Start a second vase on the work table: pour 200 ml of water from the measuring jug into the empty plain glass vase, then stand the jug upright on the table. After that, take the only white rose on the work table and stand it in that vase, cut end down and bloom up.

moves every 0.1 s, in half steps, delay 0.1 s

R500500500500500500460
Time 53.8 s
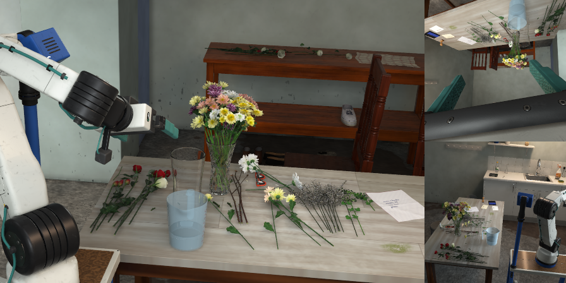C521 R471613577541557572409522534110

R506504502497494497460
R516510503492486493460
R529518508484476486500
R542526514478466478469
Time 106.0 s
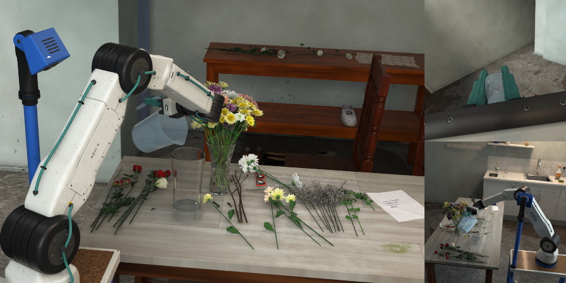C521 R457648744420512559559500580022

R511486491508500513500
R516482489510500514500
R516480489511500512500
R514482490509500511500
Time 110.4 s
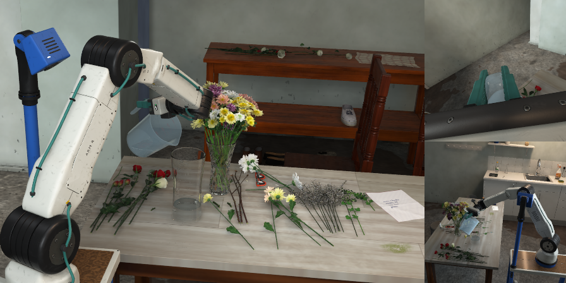C521 R448652741428530562566501575022

R430538464466520468500
R443544456466522468500
R468550451468522470500
R497558444470524475500
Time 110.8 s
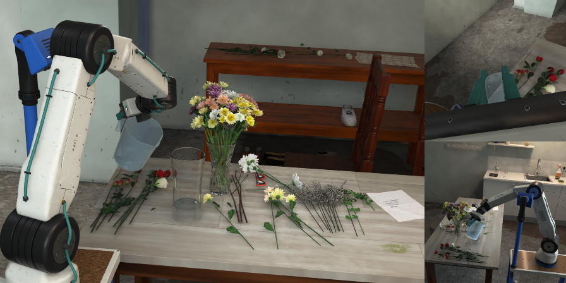C521 R436662731449560561578502563022

R521566437473524479500
R541572433476522484500
R553576435477522486500
R562578438477522488500
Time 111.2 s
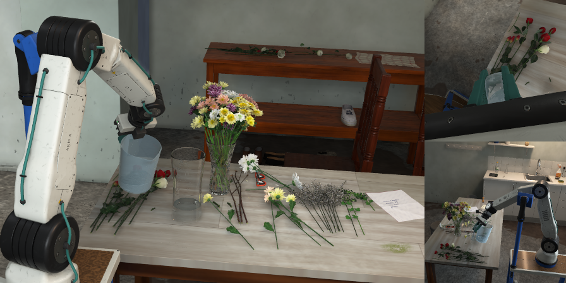C521 R444677718468577556588501548022

R568576442478522489500
R573574450482524490500
R580570457484526492500
R587568466485526495500
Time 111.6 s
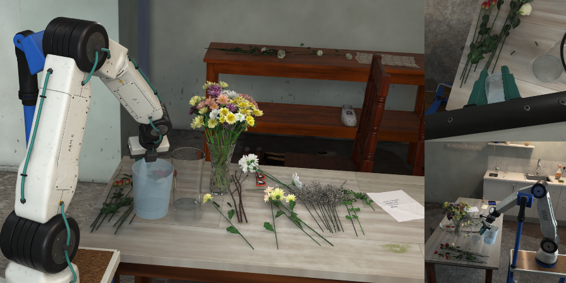C521 R457692707482585550594500534022

R591562473487526496500
R584556481488524498500
R573550488492520499500
R554548495494514498500
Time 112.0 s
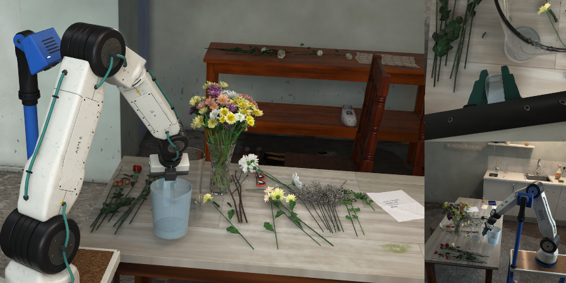C521 R477706702493589545599500515022

R534544499496510499500
R516536501
R508528503498502499522
R504514501
